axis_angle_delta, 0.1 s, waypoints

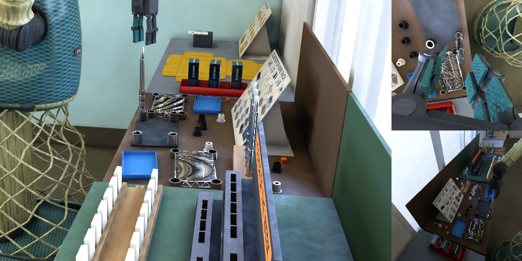R 479 -52 324, 0 0 -100, -95 32 0, 40. Base. Camera 1044 -1877 753, -18 91 -38, 98 21 5

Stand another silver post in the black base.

position: 4.8 -3.3 1.3; rotation: 0.12 0.99 -0.07 0.5
base: 0.0 0.0 0.0
